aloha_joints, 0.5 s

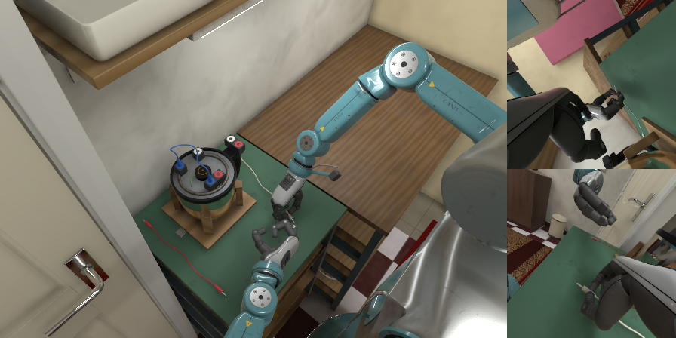R joints 107 16 -144 89 2 19 99, 446 -44 19, -21 6 -98, 24 97 1, 0, tips 18 37 105, 19 54 108, 7 44 65. L joints 54 57 -85 126 -40 -9 12, 433 55 125, 88 -42 -24, 43 90 0, 14, tips 17 -27 106, 17 -67 108, 7 -44 74. Torso joints 291. Base. Camera 180 386 911, 40 -44 -80, -73 -68 0
[0.943, 0.994, -1.492, 2.200, -0.702, -0.154, 0.205, 0.14, 0.017, -0.027, 0.106, 0.017, -0.067, 0.108, 0.007, -0.044, 0.074, 1.870, 0.286, -2.511, 1.561, 0.032, 0.332, 1.731, 0.00, 0.018, 0.037, 0.105, 0.019, 0.054, 0.108, 0.007, 0.044, 0.065, 0.291, 0.000, 0.000, 0.000]

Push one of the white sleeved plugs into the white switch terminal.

[0.943, 0.994, -1.492, 2.200, -0.702, -0.154, 0.205, 0.14, 0.017, -0.027, 0.106, 0.017, -0.067, 0.108, 0.007, -0.044, 0.074, 2.116, 0.385, -2.483, 1.850, -0.065, 0.205, 1.609, 0.00, 0.019, 0.048, 0.099, 0.022, 0.041, 0.099, 0.007, 0.045, 0.061, 0.292, 0.000, 0.000, 0.000]
